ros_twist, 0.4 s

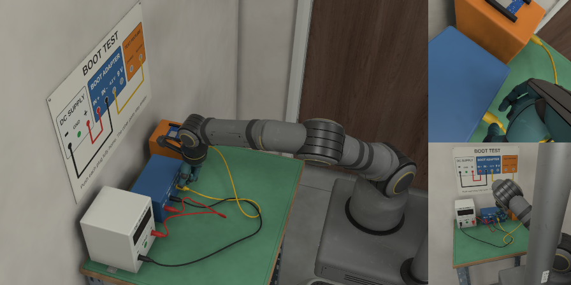R 551 88 43, 19 48 -86, -9 -86 -50, 12, tips 14 22 90, 15 57 91, 5 37 62. Base. Camera 159 953 1061, 25 -70 -67, -95 -32 -1

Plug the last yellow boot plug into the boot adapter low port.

twist: {linear: {x: -0.107, y: -0.011, z: 0.140}, angular: {x: 0.00, y: 0.00, z: 0.00}}
gripper: {position: 0.018}
thumb: {thumb_x: 0.000, thumb_y: -0.016, thumb_z: 0.001}
index: {index_x: 0.000, index_y: 0.016, index_z: 0.000}
middle: {middle_x: 0.000, middle_y: 0.000, middle_z: 0.002}
cmd_vel: {linear: {x: 0.000, y: 0.000}, angular: {z: 0.000}}
